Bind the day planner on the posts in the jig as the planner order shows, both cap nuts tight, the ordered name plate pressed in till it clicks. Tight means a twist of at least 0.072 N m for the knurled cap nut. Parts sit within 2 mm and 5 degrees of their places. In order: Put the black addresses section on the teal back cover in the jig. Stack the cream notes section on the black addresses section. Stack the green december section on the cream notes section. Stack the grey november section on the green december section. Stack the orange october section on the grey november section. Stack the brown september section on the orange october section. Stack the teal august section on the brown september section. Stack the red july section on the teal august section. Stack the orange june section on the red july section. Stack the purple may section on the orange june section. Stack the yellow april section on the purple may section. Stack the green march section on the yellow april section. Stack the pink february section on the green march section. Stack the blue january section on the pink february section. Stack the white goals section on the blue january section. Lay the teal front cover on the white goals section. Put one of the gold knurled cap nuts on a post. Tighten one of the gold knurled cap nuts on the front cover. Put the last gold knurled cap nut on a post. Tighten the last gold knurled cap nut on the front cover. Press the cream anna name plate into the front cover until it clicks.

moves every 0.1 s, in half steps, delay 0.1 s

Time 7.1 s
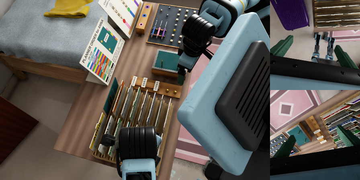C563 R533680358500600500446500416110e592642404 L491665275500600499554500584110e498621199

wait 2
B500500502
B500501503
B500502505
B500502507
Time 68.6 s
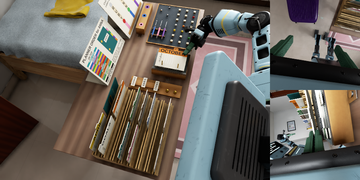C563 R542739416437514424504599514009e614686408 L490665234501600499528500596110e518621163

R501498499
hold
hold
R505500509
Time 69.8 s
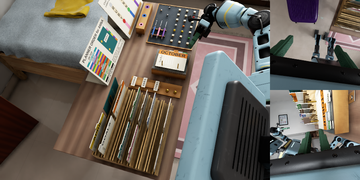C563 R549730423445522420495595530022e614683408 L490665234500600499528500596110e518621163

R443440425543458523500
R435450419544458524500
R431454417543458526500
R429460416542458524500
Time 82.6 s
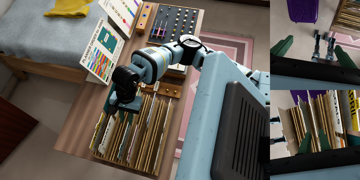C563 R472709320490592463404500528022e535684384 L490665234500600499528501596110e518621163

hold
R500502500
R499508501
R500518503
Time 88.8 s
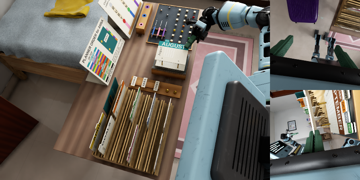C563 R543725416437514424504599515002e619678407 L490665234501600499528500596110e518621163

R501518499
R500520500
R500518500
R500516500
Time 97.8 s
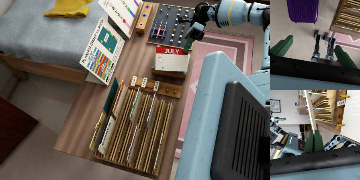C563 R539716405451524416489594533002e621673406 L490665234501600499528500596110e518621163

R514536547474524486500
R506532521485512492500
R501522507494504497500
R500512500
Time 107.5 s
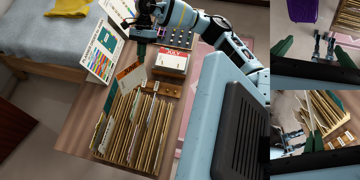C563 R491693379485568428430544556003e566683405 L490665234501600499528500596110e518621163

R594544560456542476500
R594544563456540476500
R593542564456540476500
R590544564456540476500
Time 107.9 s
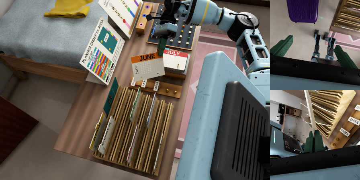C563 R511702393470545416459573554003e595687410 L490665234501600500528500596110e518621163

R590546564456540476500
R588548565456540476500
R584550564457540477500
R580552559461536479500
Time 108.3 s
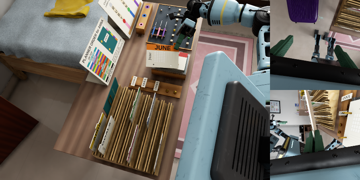C563 R530712406451525417488593535003e615679408 L490665234501600500528500596110e518621163

R563552547468528483500
R541548533478520488500
R521536516489510494500
R507524504
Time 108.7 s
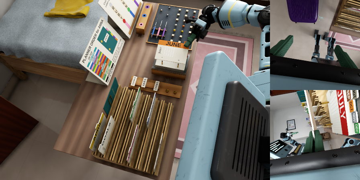C563 R542722416437514424504599515003e620676407 L490665234501600499528500596110e518621163

hold
R499504499500500500500
hold
hold
R500504500
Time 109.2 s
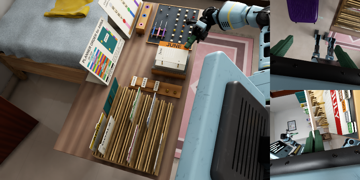C563 R543724416437514424504599515003e619677407 L490665234501600499528500596110e518621163

R500510500500502500500
R500516500
R499520499
R499520499
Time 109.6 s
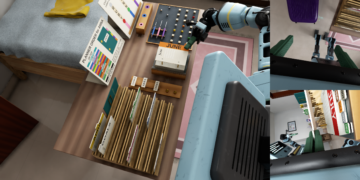C563 R543727416436514424504599515003e619678407 L490665234501600499528500596110e518621163

R500518500
R500514500
R500514500
R500512500
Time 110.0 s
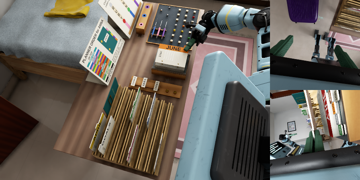C563 R542730416436514424504599515003e617680408 L490665234501600499528500596110e518621163

R500508500
R500504500
hold
hold
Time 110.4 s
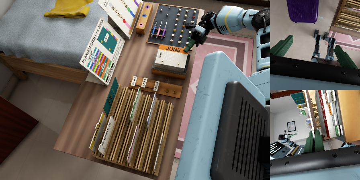C563 R543732416436514424504599515003e617681408 L490665234501600499528500596110e518621163

hold
R500506500
R500514500
R500518500
R500518500500502500510
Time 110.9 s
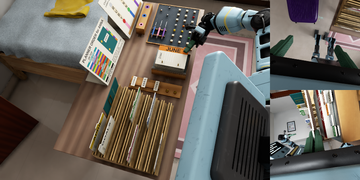C563 R543734416436514424504599515003e616682408 L490665234501600499528500596110e518621163

R499510499503502500500
R499500499506500497500
hold
R500498500
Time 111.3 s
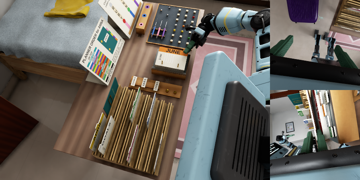C563 R542735415436517425505598517013e616682408 L490665234501600499528500596110e518621163

hold
hold
R507500507
R515500516
R526498531
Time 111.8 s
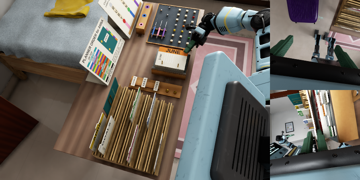C563 R543735417436517425505598517013e616682408 L490665234501600499528500596110e518621163

R534494539501498501500
R533476532508492506500
R524454514515486508509
R505438482524478511500
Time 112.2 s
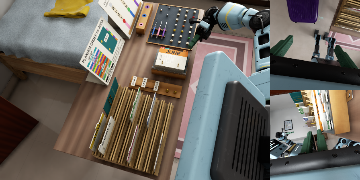C563 R550732423438518423502598521014e615683408 L490665234501600499528500596110e518621163

R488434449531470515500
R473452418533466518500e533462488
R464472397535466520500
R457486387535466520500
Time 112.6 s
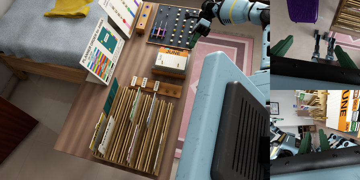C563 R547720410453530417484590541022e621675407 L490665234501600499528500596110e518621163

R457492384536466518500
R456492382535466520500
R457492384535468520500
R456494385533468518500
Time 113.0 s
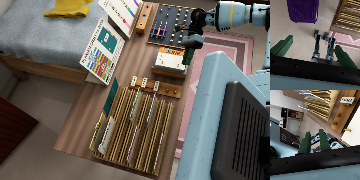C563 R538719386469546417460573555022e623671405 L490665234501600499528501596110e518621163

R456496385535466517500
R454498384536466518500
R454500384535466520500
R454500387533466518500
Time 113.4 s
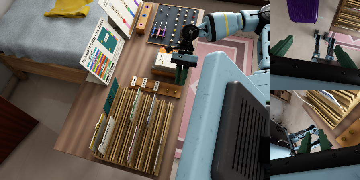C563 R528718361482564425437550559022e616677408 L490665234501600499528501596110e518621163

R456500388533466518500e386566510
R454500390535466520500e366558500
R453500388535466520500
R453500388535468520500
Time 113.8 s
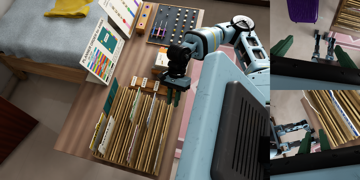C563 R519718337489579440417526549022e592690410 L490665234501600499528501596110e518621163

R454500392535468520500
R459504404532470517500
R467508421525476512500
R478512450515486508500
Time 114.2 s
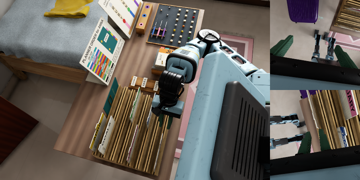C563 R509719315490590458405504532022e558696399 L490665234500600499528501596110e518621163

R489512477507492504500
R496506493
hold
hold
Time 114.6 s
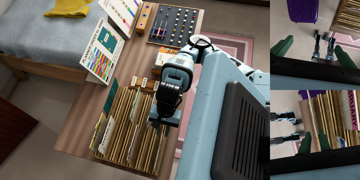C563 R507721310489592462404500528022e549696393 L490665234500600499528500596110e518621163

hold
R501514499
R500530500
R499548499
R499558499503500500500e511520503
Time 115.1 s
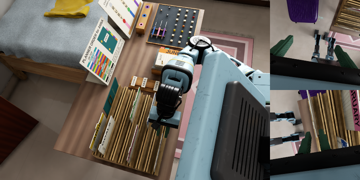C563 R507725310489592462404500528022e549698394 L490665234501600499528500596110e518621163

R500550500e510516502
R500534500
R500518500
hold
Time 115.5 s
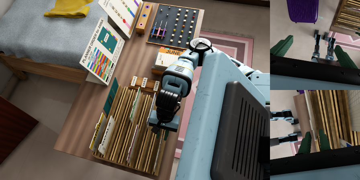C563 R507734310489592463404500527022e551702394 L490665234500600499528500596110e518621163

hold
R500500500500502500478
hold
hold
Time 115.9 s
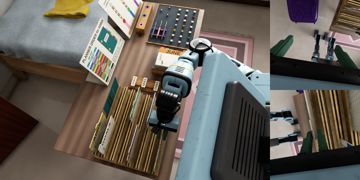C563 R507735310489592463404500528008e551703394 L490665234501600499528500596110e518621163

hold
R500496500
R500484500
R500468500
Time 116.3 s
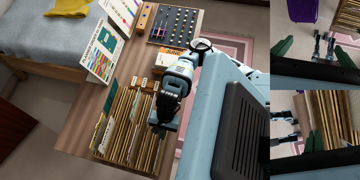C563 R507734310489592463404500528002e551703394 L490665234501600499528500596110e518621163

R500446500
R500432500
R500438500
R500456500
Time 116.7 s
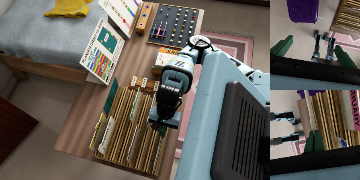C563 R507722310489592463404500528002e549698393 L490665234501600499528500596110e518621163

R500478500
R500494500
hold
hold
R501486504496502498500
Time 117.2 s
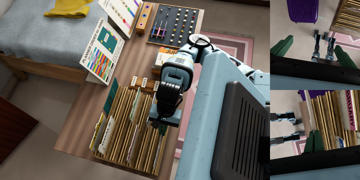C563 R507718310489592463404500528002e547695393 L490665234501600499528500596110e518621163

R505468511492506497500
R512454530483516491500
R522450550474524486500
R530462576464530482500e614496558
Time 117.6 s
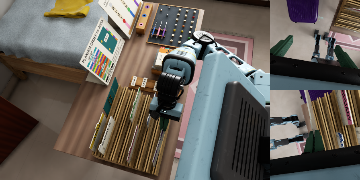C563 R509711314490589456407507536002e551693396 L490665234501600499528500596110e518621163

R536480595460534480500
R540494605460538480500
R540502607461538479500
R539502609460536477500
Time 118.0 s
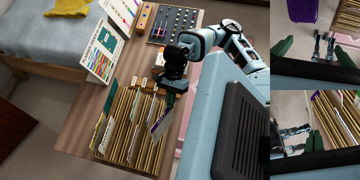C563 R517707335487575435422532553002e580692408 L490665234501600499528500596110e518621163

R537502610460536477500
R539502612461536479500
R539502612461538479500
R537502613461538479500e573442481
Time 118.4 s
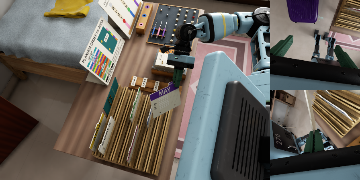C563 R525708359478556420444560557002e611681409 L490665234501600500528500596110e518621163

R537504613460536480500
R537506613460536480500
R537514613461536479500
R534524610461536479500
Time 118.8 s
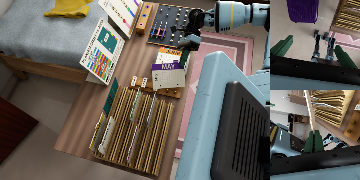C563 R533708383462536415471583548002e623670405 L490665234501600499528500596110e518621163

R535532607458536479500
R532540604460534480500
R529546596464532482500
R522548573472524485500
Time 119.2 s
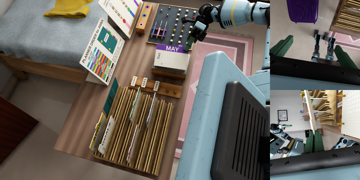C563 R540715406443519420494596526002e623670405 L490665234500600499528500596110e518621163

R514544550481516488500
R505534523489508494500
R500524506
R499512499
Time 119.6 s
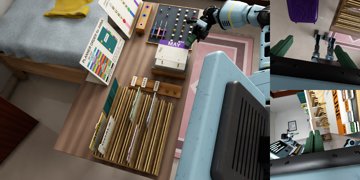C563 R543723416436513424503599515002e620676407 L490665234501600499528500596110e518621163

hold
hold
R500506500
R500512500
R499518499
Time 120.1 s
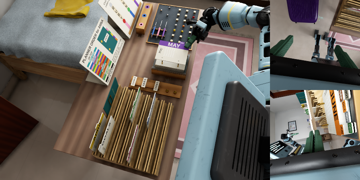C563 R543724416436513424503599515002e619677407 L490665234500600499528500596110e518621163

R499520499500498500500
R501520499
R500518500
R500516500
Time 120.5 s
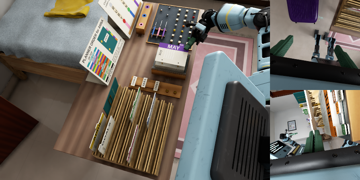C563 R543728416437513424503599515002e618679408 L490665234501600499528500596110e518621163

R500516500
R500512500
R500508500
R500504500
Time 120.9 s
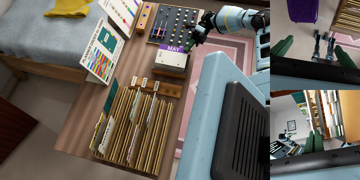C563 R543732416437513424503599515002e616681408 L490665234501600499528500596110e518621163

hold
hold
R500506500
R500512500
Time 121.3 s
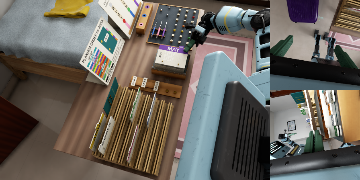C563 R543732416437513424503599515002e616682408 L490665234501600499528500596110e518621163

R500516500
R500514500500500500511
R500506500503500500500
R500498500506500497500
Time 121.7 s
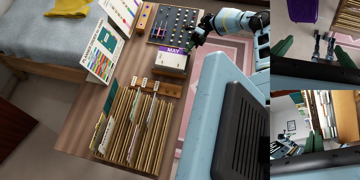C563 R543735416437513424503599515009e615684408 L490665234501600499528500596110e518621163

R500500500
hold
hold
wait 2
R507500507
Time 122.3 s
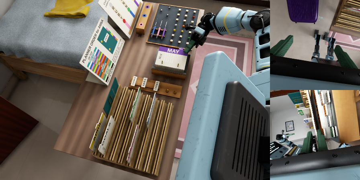C563 R543735416437516424504598517013e616682408 L490665234501600499528500596110e518621163

R515500516
R527500532
R534496539501498501500
R530476535507494504500
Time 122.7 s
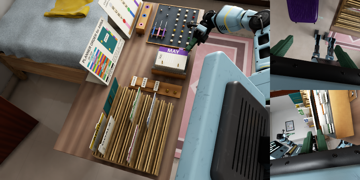C563 R547735420437516424504598517013e615683408 L490665234501600499528500596110e518621163

R516454520512488507509
R493432493521482511500
R469422466525476512500
R445428444528472515500
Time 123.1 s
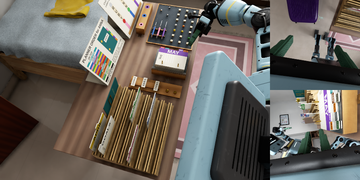C563 R548724422444521420496596528022e616681408 L490665234500600499528500596110e518621163

R430442431529472517500
R423450424529472517500
R421454421529472517500
R418456421528472515500
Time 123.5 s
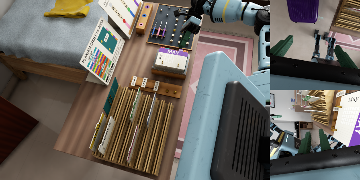C563 R533712407459533415477586545022e616678408 L490665234501600499528501596110e518621163

R418456421528472515500
R418456421529472517500e433528510
R418458421529472517500e419524507
R416462422529474517500e402524504
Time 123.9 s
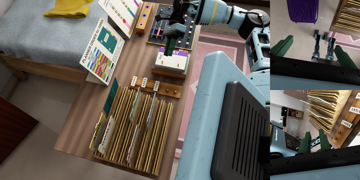C563 R516703390472548417457571555022e605684410 L490665234501600499528501596110e518621163

R416472422531474515500e395522496
R414482419531472515500e386512489
R412490418529472517500
R412498418528472515500
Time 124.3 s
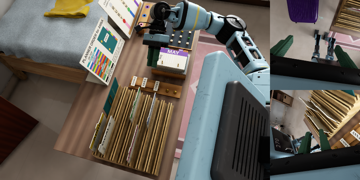C563 R498697373482563424438552558022e583688409 L490665234501600499528501596110e518621163

R411500419529472517500
R409502418529472517500
R409500418529474517500
R409502418529474517500
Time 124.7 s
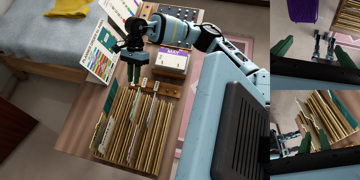C563 R478697356489576436421532552022e557687400 L490665234500600499528501596110e518621163

R409502421529472517500
R409500421529472517500
R411500422529474517500
R420506432526478516500
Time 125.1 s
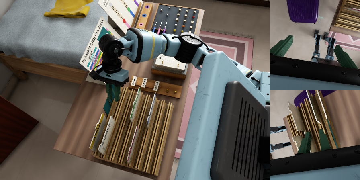C563 R459697338491587451408512538022e535680384 L490665234500600499528501596110e518621163

R435510445522482512500
R459514467514488509500
R478512485507494504500
R492510500
